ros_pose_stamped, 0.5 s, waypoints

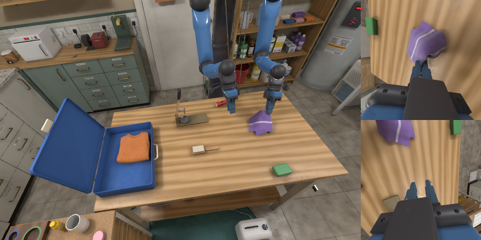R 590 -151 188, 35 12 -93, 94 -1 35, 25. L 557 99 91, 44 -15 -89, -90 -4 -44, 7. Base. Camera 1171 -445 837, -66 2 -75, 13 99 -8
right_pose: {position: {x: 0.5901, y: -0.1511, z: 0.1875}, orientation: {x: 0.692, y: 0.697, z: 0.167, w: 0.082}}
right_gripper: {position: 0.0249}
left_pose: {position: {x: 0.5573, y: 0.0991, z: 0.0911}, orientation: {x: -0.688, y: 0.685, z: -0.216, w: 0.102}}
left_gripper: {position: 0.0072}
base: {forward: 0.0000, left: 0.0000, turn_left: 0.000}

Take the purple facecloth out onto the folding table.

right_pose: {position: {x: 0.5854, y: -0.1493, z: 0.1737}, orientation: {x: 0.696, y: 0.701, z: 0.140, w: 0.068}}
left_pose: {position: {x: 0.5157, y: 0.1065, z: 0.0550}, orientation: {x: -0.693, y: 0.690, z: -0.178, w: 0.108}}
left_gripper: {position: 0.0046}
base: {forward: 0.0000, left: -0.0001, turn_left: 0.000}
